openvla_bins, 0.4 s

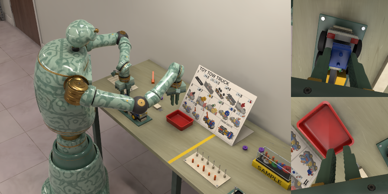R 163 31 2113, 1 82 58, -95 19 -26, 14. L -121 -3 2276, 1 81 58, 78 -37 51, 29. Base. Camera 1410, 0 -81 -58

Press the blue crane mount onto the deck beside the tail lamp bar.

128 128 128 128 128 128 33 130 138 133 128 128 128 0 128 128 128
